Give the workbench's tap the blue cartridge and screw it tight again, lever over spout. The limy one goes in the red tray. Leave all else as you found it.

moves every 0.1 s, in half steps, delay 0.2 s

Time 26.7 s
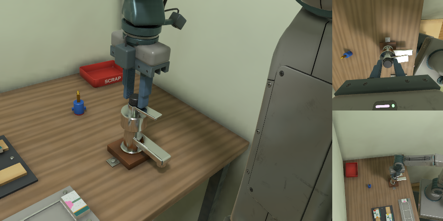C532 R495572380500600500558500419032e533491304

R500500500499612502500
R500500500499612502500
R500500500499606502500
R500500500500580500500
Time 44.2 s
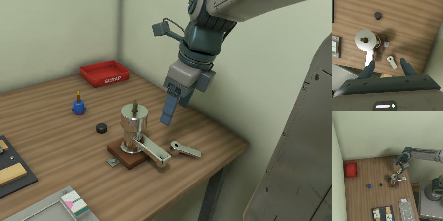C532 R513575383488599508559500581073e540490296

R425466488488566493500
R428502488488566493500
R444538490488558496500
R464562494491546498500
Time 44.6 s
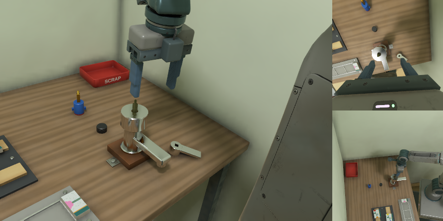C532 R500567381498600504589500546073e536490300

R484568497494526501500
R496560499497510500500
R500544500
R501528498
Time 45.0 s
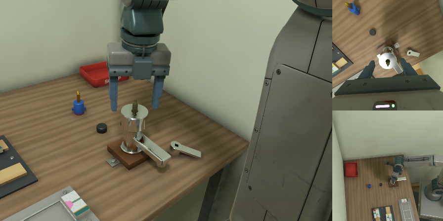C532 R495579380500600500597500526073e532491306

R501514498
hold
hold
hold
